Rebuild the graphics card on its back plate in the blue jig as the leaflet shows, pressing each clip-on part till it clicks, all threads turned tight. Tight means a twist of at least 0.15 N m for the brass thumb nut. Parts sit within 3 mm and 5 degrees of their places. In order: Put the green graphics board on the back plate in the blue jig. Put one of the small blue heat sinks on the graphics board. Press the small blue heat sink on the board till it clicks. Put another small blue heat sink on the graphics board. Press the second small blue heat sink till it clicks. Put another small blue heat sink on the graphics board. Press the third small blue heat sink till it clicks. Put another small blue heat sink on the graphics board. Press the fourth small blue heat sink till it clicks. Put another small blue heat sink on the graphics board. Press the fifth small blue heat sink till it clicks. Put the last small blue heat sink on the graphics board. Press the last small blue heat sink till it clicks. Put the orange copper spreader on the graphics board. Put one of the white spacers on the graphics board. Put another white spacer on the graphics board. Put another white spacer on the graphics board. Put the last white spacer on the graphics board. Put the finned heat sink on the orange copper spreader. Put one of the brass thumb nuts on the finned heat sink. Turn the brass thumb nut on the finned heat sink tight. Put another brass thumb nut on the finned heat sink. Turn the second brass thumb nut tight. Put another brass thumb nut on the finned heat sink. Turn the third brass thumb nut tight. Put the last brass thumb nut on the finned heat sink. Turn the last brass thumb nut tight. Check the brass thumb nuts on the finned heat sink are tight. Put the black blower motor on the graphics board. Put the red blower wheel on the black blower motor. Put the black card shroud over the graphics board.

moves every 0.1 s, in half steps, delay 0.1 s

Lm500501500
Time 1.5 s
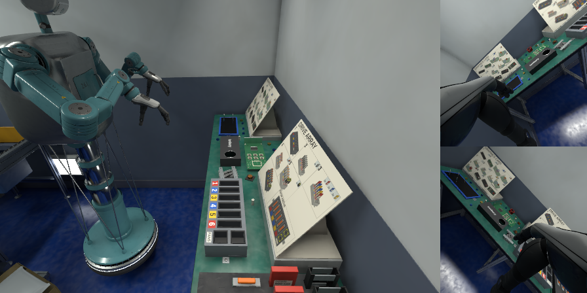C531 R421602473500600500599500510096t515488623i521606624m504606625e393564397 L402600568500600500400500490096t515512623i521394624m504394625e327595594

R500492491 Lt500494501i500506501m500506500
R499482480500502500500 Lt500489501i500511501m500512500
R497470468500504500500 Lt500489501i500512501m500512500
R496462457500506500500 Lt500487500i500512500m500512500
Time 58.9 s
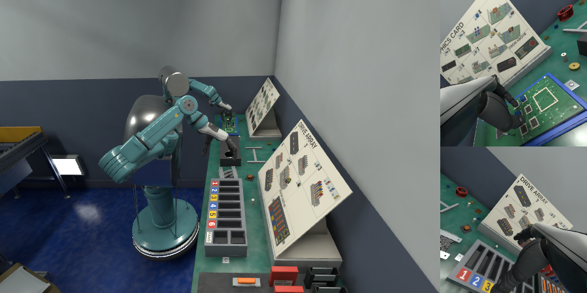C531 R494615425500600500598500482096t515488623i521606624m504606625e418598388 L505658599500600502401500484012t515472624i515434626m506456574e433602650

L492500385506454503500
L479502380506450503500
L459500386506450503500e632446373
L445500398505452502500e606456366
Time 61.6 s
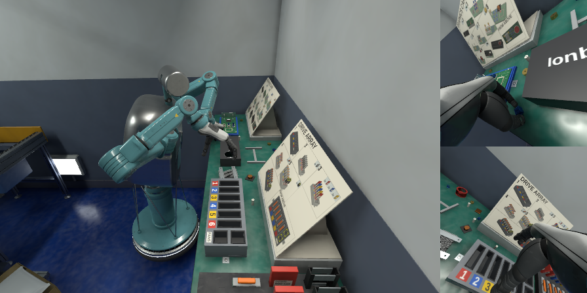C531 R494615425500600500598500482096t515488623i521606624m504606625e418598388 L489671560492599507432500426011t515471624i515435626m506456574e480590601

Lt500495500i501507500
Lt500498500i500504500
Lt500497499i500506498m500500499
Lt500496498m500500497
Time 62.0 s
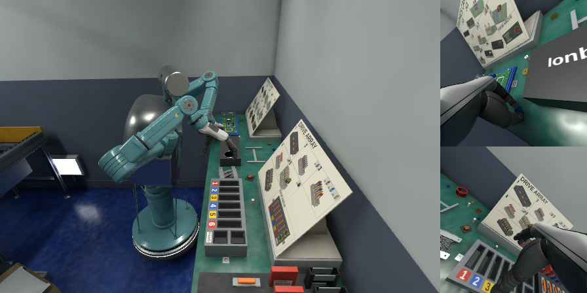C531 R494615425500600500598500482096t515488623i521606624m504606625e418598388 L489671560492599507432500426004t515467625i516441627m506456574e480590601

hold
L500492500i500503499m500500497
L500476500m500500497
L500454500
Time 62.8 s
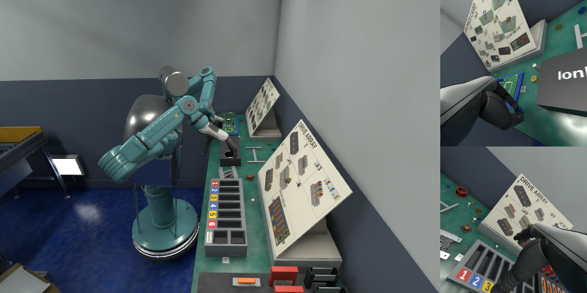C531 R494615425500600500598500482096t515488623i521606624m504606625e418598388 L489659559492599507432500426003t515467624i516442626m506456569e475583604

L500484500e486476498
L500496500e496492500
hold
hold
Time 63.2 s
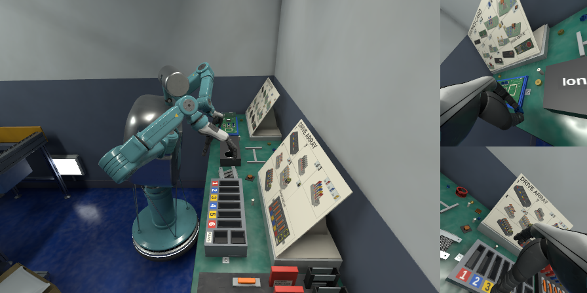C531 R494615425500600500598500482096t515488623i521606624m504606625e418599388 L489653560492599507432500426003t515467624i516442626m506456569e472577604

B500497498
B500487492
B500472484
L502500495500500500500 B500458476
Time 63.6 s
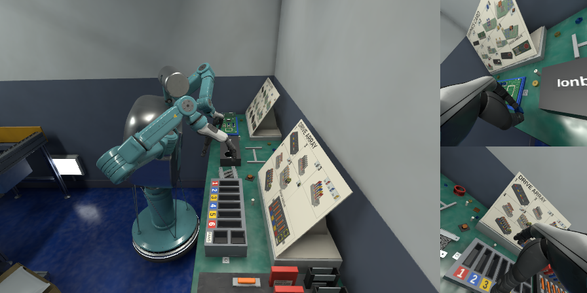C531 R493615420500600500598500481096t515488623i521606624m504606625e417599386 L490654555492599507431499427003t515467624i516442626m506456569e473578601

B499448470
B499443466
B499441465
B499442466
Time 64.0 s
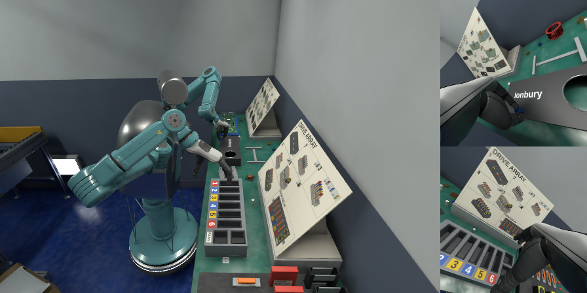C531 R486615383500600500595500470096t515488623i521606624m504606625e406599357 L498654518493599508424499435003t515467624i516442626m506456569e486578564

B499447469
B500456474
B500469481
B500483489
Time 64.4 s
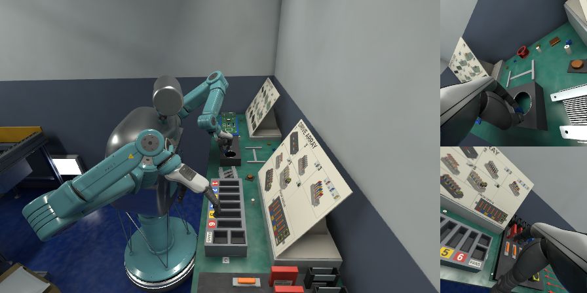C531 R479615358500600500593500463096t515488623i521606624m504606625e398599340 L501653491493599509419500441003t515467624i516442626m506456569e492578541

hold
hold
hold
hold
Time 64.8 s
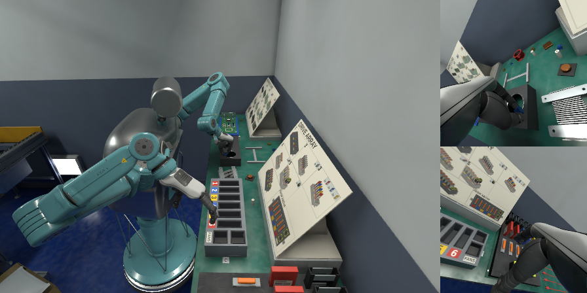C531 R478615355500600500593500462096t515488623i521606624m504606625e395599335 L501654488493599508419499442003t515467624i516442626m506456569e494578535

hold
hold
hold
L505500518500502500500
L512500537500506500500
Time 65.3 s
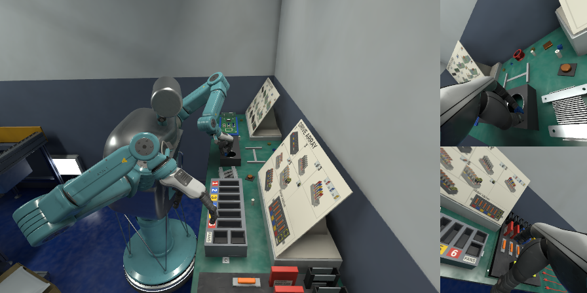C531 R477615355500600500593500462096t515488623i521606624m504606625e395599335 L501654488493599508418500442003t515467624i516442626m506456569e493578536

L521500563500510500500
L525500584500512500500
L530500597500514500500
L532500605500516500500e436534625
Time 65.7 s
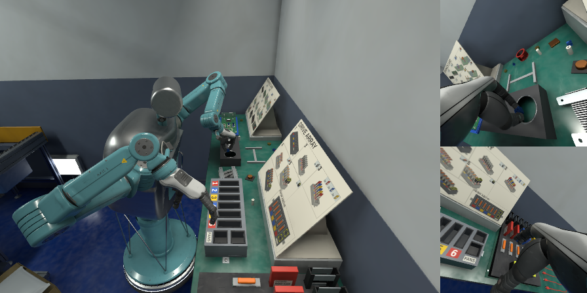C531 R478615355500600500593500462096t515488623i521606624m504606625e395599335 L505654500494599509415499447003t515467624i516442626m506456569e490580550

L533500607502516499500e424540623
L530500606502516499500e415550614
L527500605502518499500t501497499i501504498m500500499
L522500608500518500500e398586598
